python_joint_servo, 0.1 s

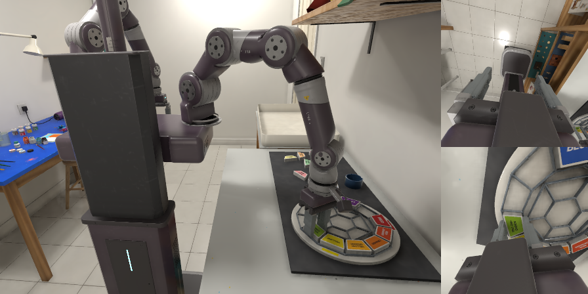R joints 121 43 36 81 0 21 -151, -141 -530 863, 0 1 -100, 51 -86 -1, 36. L joints -22 14 23 118 0 25 22, 342 71 1023, 0 0 -100, 0 -100 0, 94. Torso joints 794. Base. Camera -718 -346 1342, 92 12 -38, 11 -99 -4
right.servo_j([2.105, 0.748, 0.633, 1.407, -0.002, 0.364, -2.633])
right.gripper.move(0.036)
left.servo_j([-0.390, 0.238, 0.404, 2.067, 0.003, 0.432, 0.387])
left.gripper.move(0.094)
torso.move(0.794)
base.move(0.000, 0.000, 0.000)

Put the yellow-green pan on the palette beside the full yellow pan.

right.servo_j([2.104, 0.752, 0.636, 1.404, -0.001, 0.353, -2.642])
right.gripper.move(0.051)
left.servo_j([-0.392, 0.238, 0.403, 2.067, 0.002, 0.432, 0.390])
